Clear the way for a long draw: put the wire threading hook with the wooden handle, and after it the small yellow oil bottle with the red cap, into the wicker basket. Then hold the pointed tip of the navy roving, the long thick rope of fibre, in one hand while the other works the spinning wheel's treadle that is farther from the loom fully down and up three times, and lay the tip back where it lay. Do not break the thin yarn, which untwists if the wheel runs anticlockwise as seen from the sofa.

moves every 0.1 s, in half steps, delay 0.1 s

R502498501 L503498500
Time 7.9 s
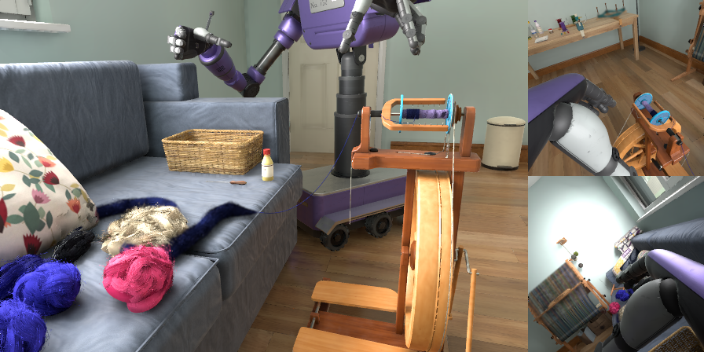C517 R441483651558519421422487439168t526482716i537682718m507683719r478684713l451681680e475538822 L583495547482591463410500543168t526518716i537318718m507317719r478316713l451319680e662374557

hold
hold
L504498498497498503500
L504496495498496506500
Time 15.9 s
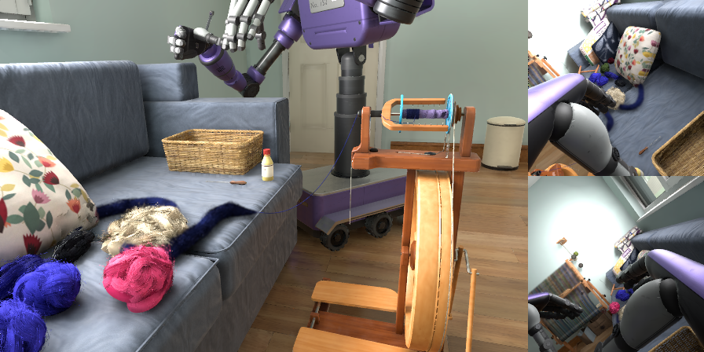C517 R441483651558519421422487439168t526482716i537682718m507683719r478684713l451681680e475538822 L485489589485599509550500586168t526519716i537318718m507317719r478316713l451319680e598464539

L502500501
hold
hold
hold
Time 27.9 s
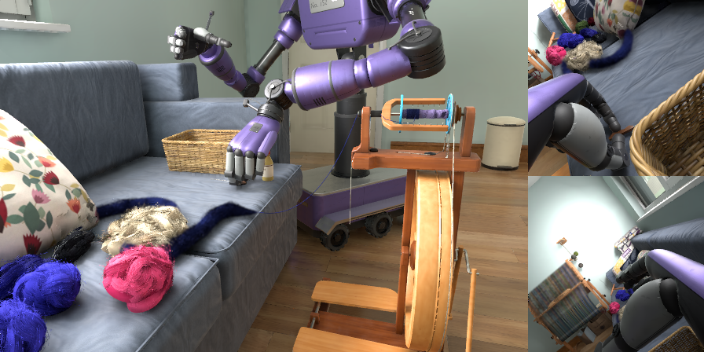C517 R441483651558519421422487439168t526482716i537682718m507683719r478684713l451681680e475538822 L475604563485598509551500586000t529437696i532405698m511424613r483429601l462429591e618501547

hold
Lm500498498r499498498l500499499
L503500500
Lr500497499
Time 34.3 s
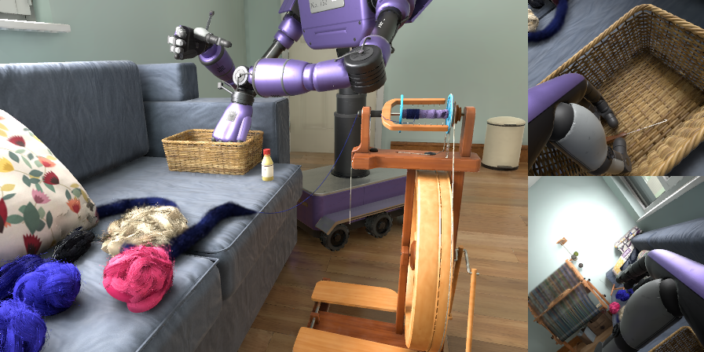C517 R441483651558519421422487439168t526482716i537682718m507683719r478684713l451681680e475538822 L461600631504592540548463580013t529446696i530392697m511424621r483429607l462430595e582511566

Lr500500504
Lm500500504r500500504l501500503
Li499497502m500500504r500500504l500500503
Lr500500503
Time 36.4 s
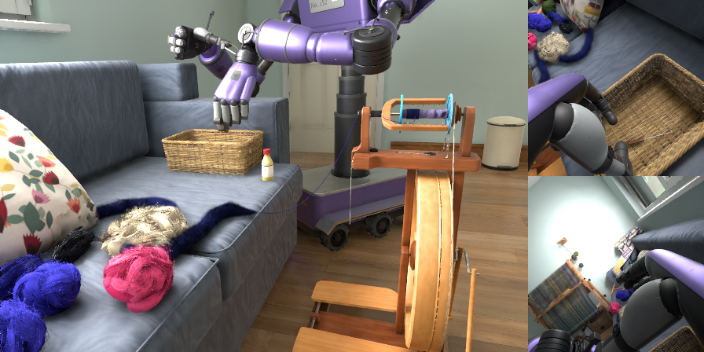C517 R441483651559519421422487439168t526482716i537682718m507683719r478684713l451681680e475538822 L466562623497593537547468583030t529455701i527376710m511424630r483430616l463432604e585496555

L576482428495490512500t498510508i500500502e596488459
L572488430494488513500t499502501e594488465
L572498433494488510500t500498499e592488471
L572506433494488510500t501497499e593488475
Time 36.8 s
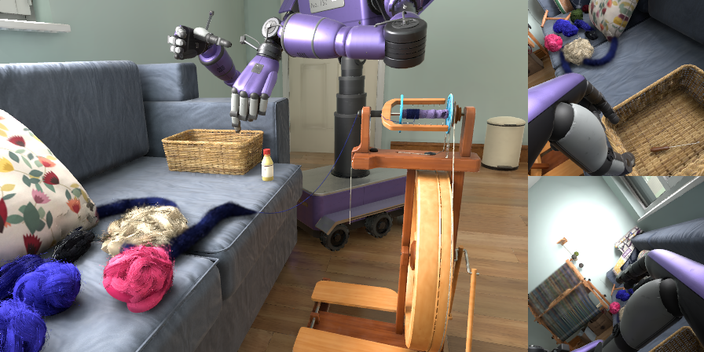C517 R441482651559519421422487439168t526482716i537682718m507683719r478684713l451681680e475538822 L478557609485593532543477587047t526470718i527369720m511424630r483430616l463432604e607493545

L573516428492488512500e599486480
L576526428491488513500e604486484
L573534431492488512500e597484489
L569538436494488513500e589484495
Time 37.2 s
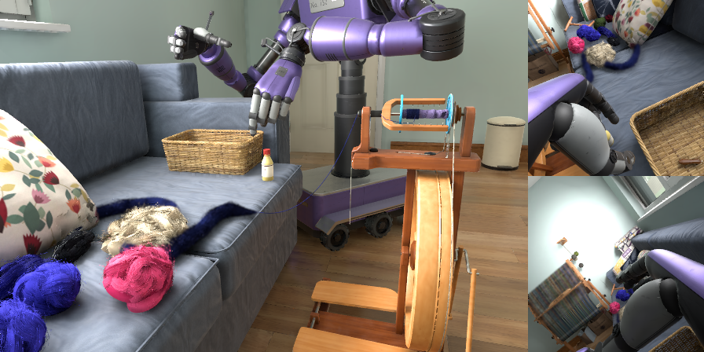C517 R441483651559519421422487439168t526482716i537682718m507683719r478684713l451681680e475538822 L494559592471593524536488592045t527467717i527369720m511424630r483430616l463432604e632489540

L565542437492488512500e578486499
L565546440492488512500e565488504
L560546446494488510500e554490505
L552540453495488509500
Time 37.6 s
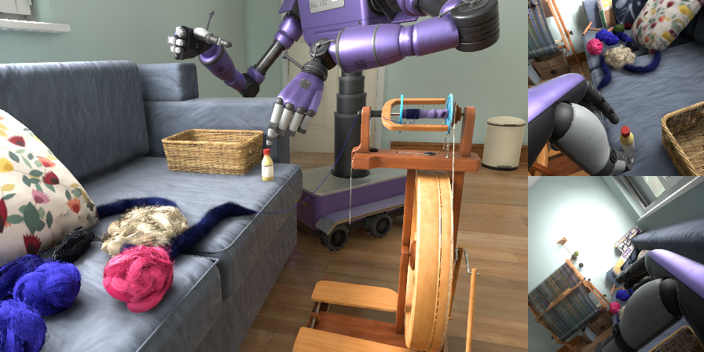C517 R441483651558519421422487439168t526482716i537682718m507683719r478684713l451681680e475538822 L508568578460590516529496595045t527467717i527369720m511424630r483430616l463432604e653483539

L537528466495492506500
L523518480497494503500
L509506492
hold
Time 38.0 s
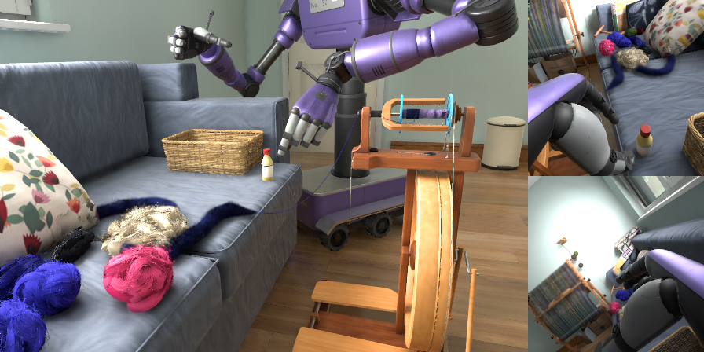C517 R441483651558519421422487439168t526482716i537682718m507683719r478684713l451681680e475538822 L515575570454588512525500597045t527467717i527369720m511424630r483430616l463432604e662480540

hold
L502498501498500499500
hold
hold
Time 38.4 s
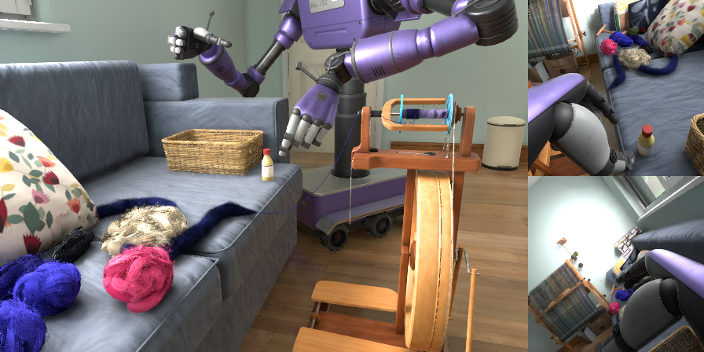C517 R441483651558519421422487439168t526482716i537682718m507683719r478684713l451681680e475538822 L516575570454588511524500597045t527467717i527369720m511424630r483430616l463432604e662480540

L496504502
L489508504
L479514508
L472520510
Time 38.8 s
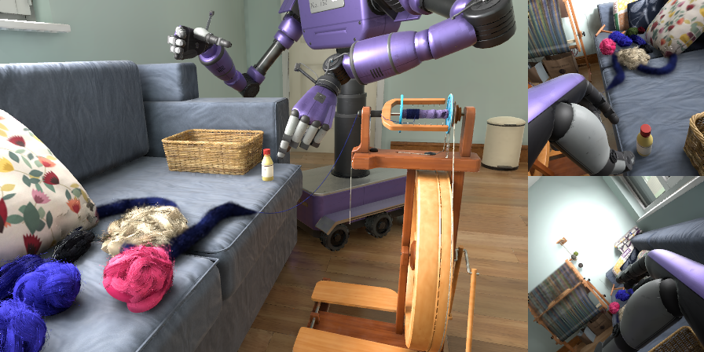C517 R441483651558519421422487439168t526482716i537682718m507683719r478684713l451681680e475538822 L514577570454588511524500597045t527467717i527369720m511424630r483430616l463432604e661481540

L464528514
L456534517
L457534519
L464532514e448546513
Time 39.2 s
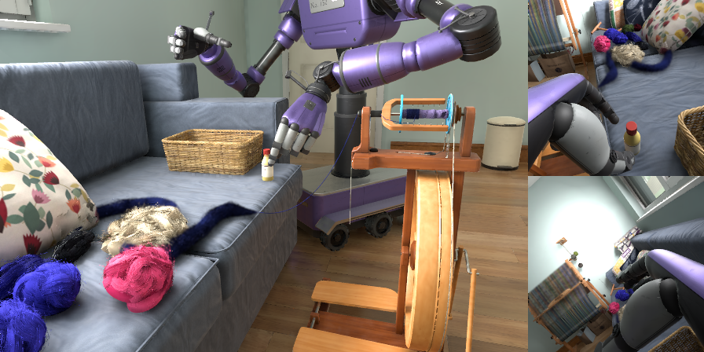C517 R441483651558519421422487439168t526482716i537682718m507683719r478684713l451681680e475538822 L505583573455588512524500597045t527467717i527369720m511424630r483430616l463432604e653490542

L474530509e455536512
L481530507
L488526505
L492518503
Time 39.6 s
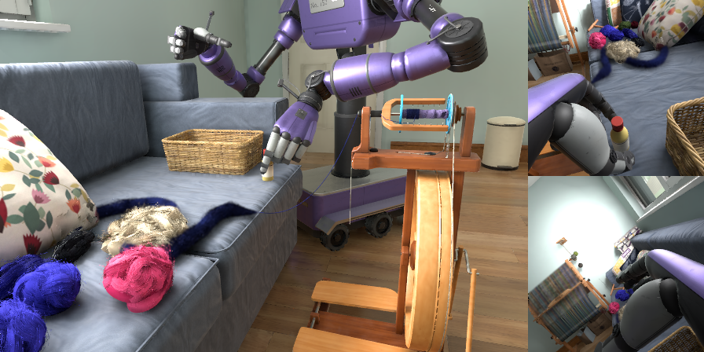C517 R441483651558519421422487439168t526482716i537682718m507683719r478684713l451681680e474538822 L499591575455588511524500597045t527467717i527369720m511424630r483430616l463432604e646497544

L495512503
L497508503
hold
hold
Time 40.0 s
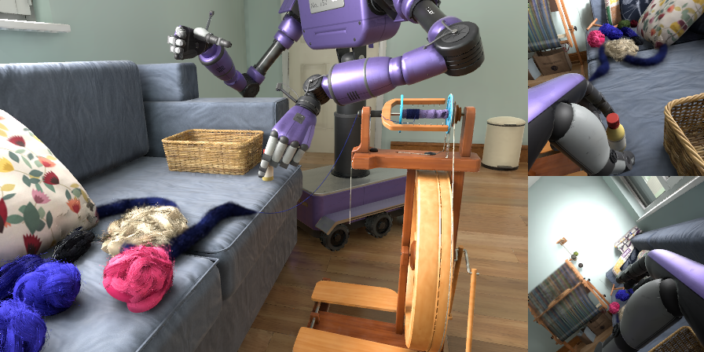C517 R441483651558519421422487439168t526482716i537682718m507683719r478684713l451681680e474538822 L498593575454588511524500597045t527467717i527369720m511424630r483430616l463432604e644500545

Lt500498497i500504492
Lt500495491i500505490
Li500503491
Lt500499497i501504491
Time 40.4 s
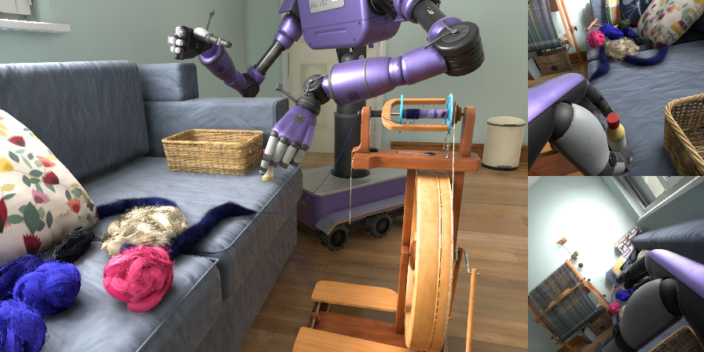C517 R441483651558519421422487439168t526482716i537682718m507683719r478684713l451681680e475538822 L498593575454588511524500597037t527462711i527375711m511424630r483430616l463432604e644500545

Lt499506508i501504491
Lt500501502i501504491
Lt501494492i501504495
Lt500494490i501505498
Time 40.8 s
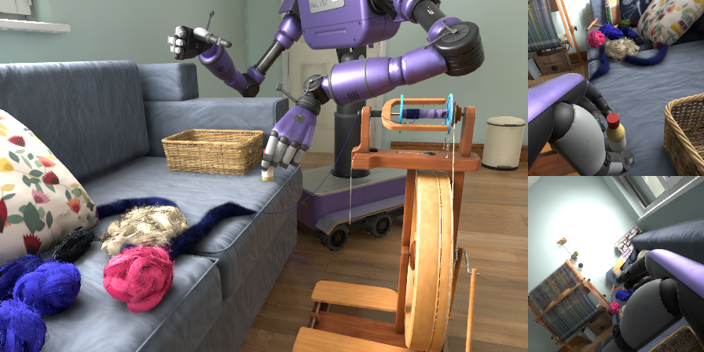C517 R441483651558519421422487439168t526482716i537682718m507683719r478684713l451681680e475538822 L498593575454588511524500597036t527464713i528380699m511424630r483430616l463432604e644500545

Lt501495488i501504499
Lt501497492i501506500
Lt501497492
Lt501497496i500505500
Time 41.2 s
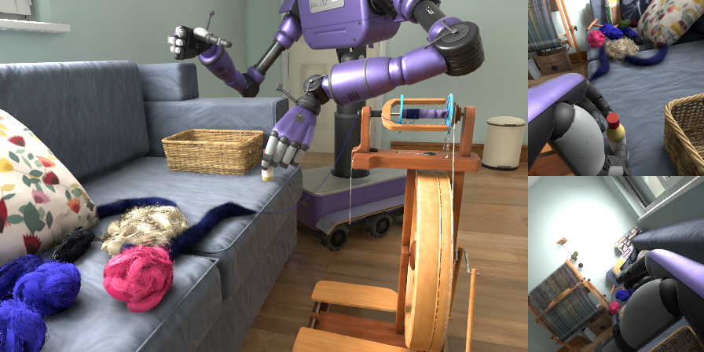C517 R441483651558519421422487439168t526482716i537682718m507683719r478684713l451681680e475538822 L498593575454588511524500597026t528457699i530386698m511424630r483430616l463432604e644500545

Lt501496498i501505500
Lt501496500i501505500
Lt500496500i500505500
Lt500501500i500502499r500500499
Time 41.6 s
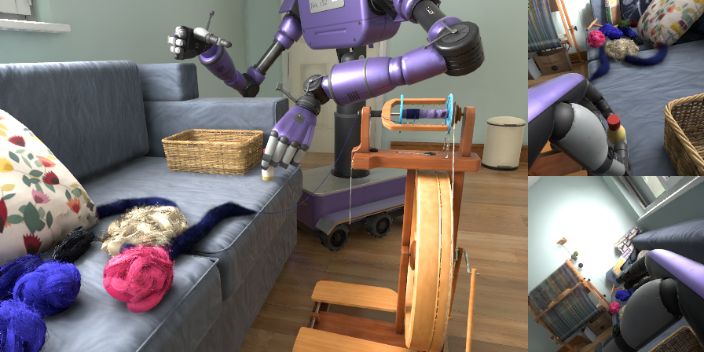C517 R441483651558519421422487439168t526482716i537682718m507683719r478684713l451681680e475538822 L498593575454588511524500597020t529453696i530391699m511424630r483430616l463432604e644500545

Lt500498499i500504497m500500497r500499496l501499498
Lt500495499i501506497m500501494r500500495l501499495
Lt501493499r500500495
Lt501493498i501506498m500500494r500500495l501499496
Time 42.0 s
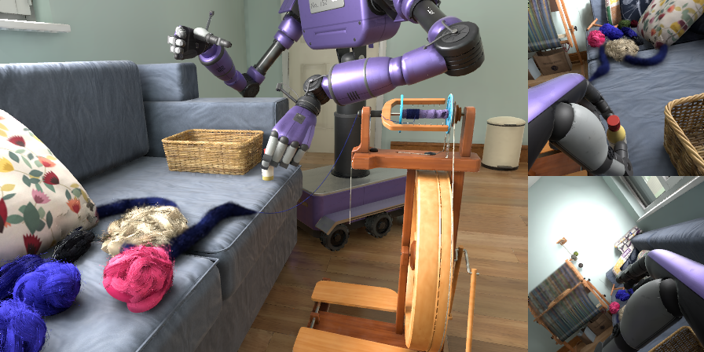C517 R441483651558519421422487439168t526482716i537682718m507683719r478684713l451681680e475538822 L498593575454588511524500597019t529453696i530393697m511425625r483430611l463431600e644500545

Lm500500494r500499495l501499496
Lm500500494r499499495l501499496
Lm500500495r499499495l500499496
Lm500500495r499499495l500499496
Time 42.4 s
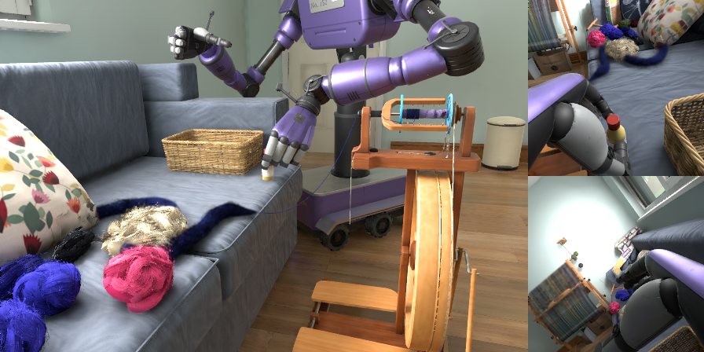C517 R441483651558519421422487439168t526482716i537682718m507683719r478684713l451681680e475538822 L498593575454588511524500597018t529452695i530392698m511425617r483429605l463429595e644500545

L502494501m500499495r500499495l500499496
L502488501
L501474498m500498497r500498497l500499497
L501460498
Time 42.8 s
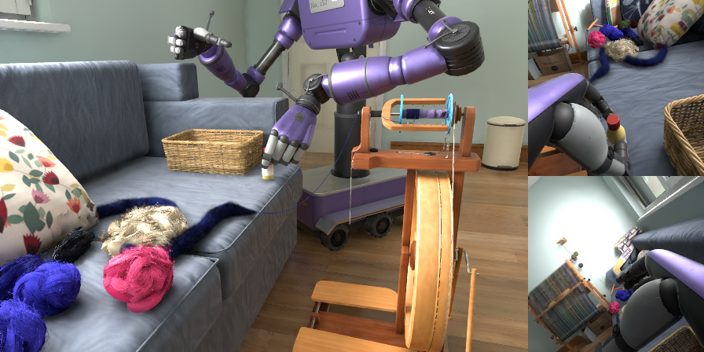C517 R441483651558519421422487439168t526482716i537682718m507683719r478684713l451681680e475538822 L498592575454588511524500597018t529452695i530392698m511424612r483429600l462428590e645500545

L502440501m500498498r499497499l500499499e487480491
L500424503e485474487
L496410505e484474488
L495410509500502497500e478478489
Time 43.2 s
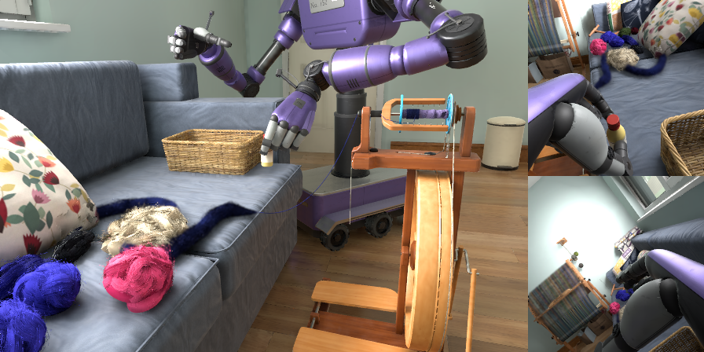C517 R441483651558519421422487439168t526482716i537682718m507683719r478684713l451681680e475538822 L497580575453588511523501597020t529452695i530392698m511421610r482426598l461427589e645495543

L480416520498506499500
L466430536498510499500
L450444554500514500500
L439454564499514502500e419524511
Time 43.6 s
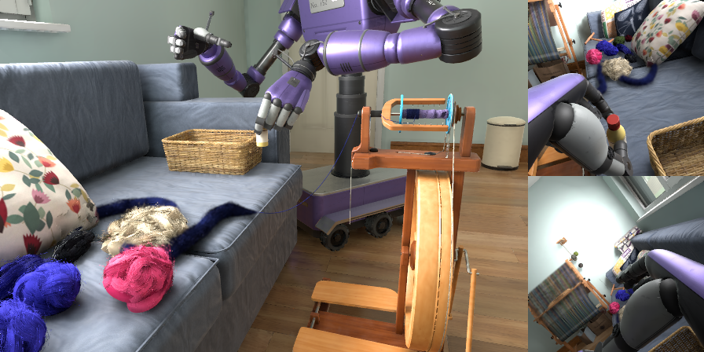C517 R441483651558519421422487439168t526482716i537682718m507683719r478684713l451681680e475538822 L494563579455588512527501596020t529452695i530392698m511421609r482426598l461427589e641491541

L434464570499514502500e412526513
L434470570499516502500e415528519
L435476571500516503500e417528523
L431478573500514503500e414526526
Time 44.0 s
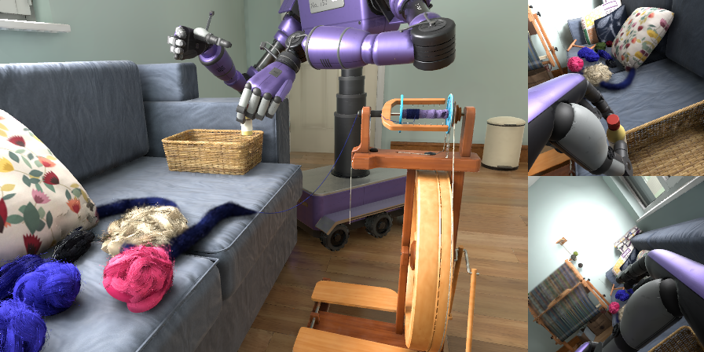C517 R441483651558519421422487439168t526482716i537682718m507683719r478684713l451681680e475538822 L478555595457589516538502592020t529452695i530392698m511421609r482426598l461427589e624495543

L430486574502514501500e413526530
L429492576502516501500e416526533
L431502576500514503500e422526535
L433506574502514504500e426524539
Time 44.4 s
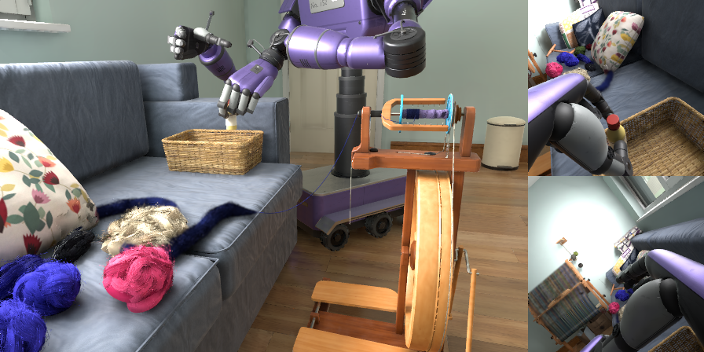C517 R441483651558519421422487439168t526482716i537682718m507683719r478684713l451681680e475538822 L463553612460589521548501588020t529452695i530392698m511421609r482426598l461427589e606500549

L438506568503512503500e436522537
L447508557503510503500e444520534
L462508541502506504500e462516525
L478506526502504504500
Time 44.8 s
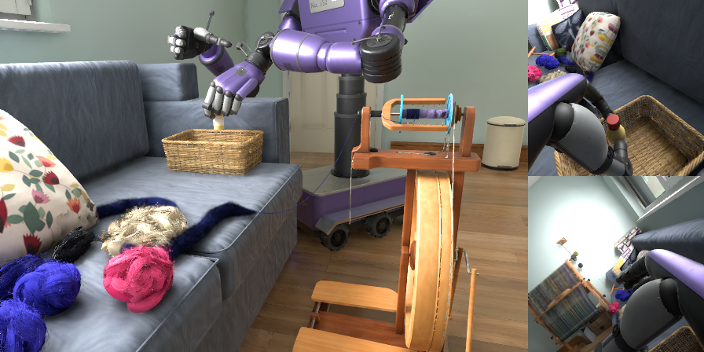C517 R441483651558519421422487439168t526482716i537682718m507683719r478684713l451681680e475538822 L451555624462589525555500584020t529452695i530392698m511421609r482426598l461427589e591503556

L491498511
hold
hold
L503500500
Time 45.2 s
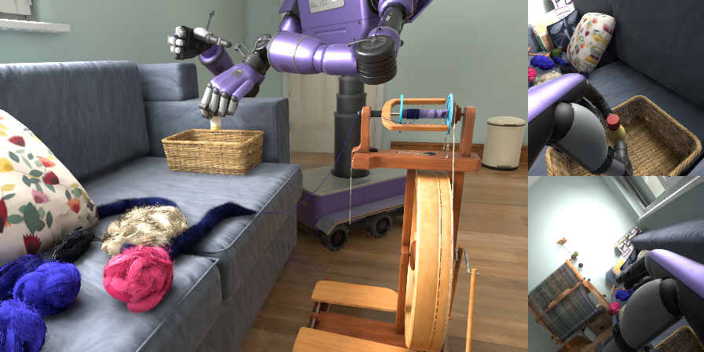C517 R441483651558519421422487439168t526482716i537682718m507683719r478684713l451681680e475538822 L447556628461589526556500583020t529452695i530392698m511421609r482426598l461427589e588504558

hold
L503506500
L503514500
L502530501
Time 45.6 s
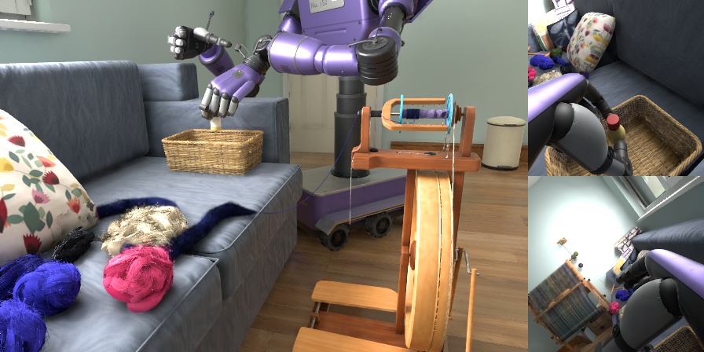C517 R441483651558519421422487439168t526482716i537682718m507683719r478684713l451681680e475538822 L447557627461588526556500583020t529452695i530392698m511421609r482426598l461427589e589505558

L502544501
L503560500e506522511
L501566498
L503570500
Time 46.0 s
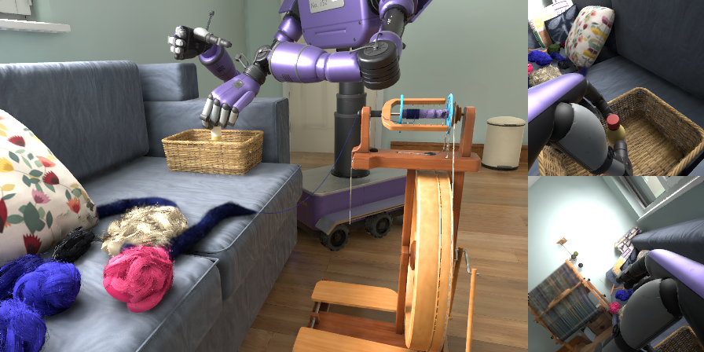C517 R441483651558519421422487439168t526482716i537682718m507683719r478684713l451681680e475538822 L447568627461588526557500582020t529452695i530392698m511421609r482426598l461427589e590508560

L503570500
L504562501e505524515
L504554501
L503544500499500502500
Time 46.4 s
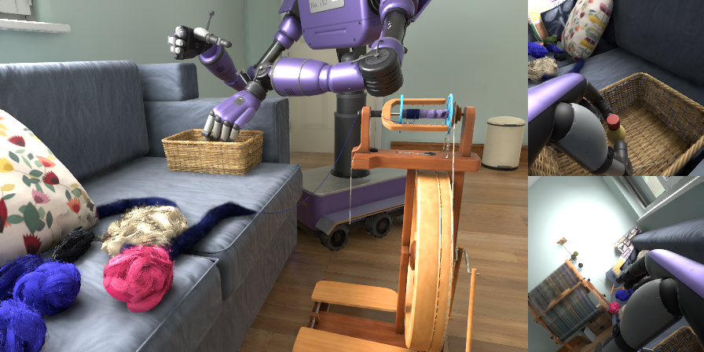C517 R441483651558519421422487439168t526482716i537682718m507683719r478684713l451681680e475538822 L447582627461588527557500582020t529452695i530392698m511421609r482426598l461427589e593514562

L503538500
L502524501
L502514501
L502506501
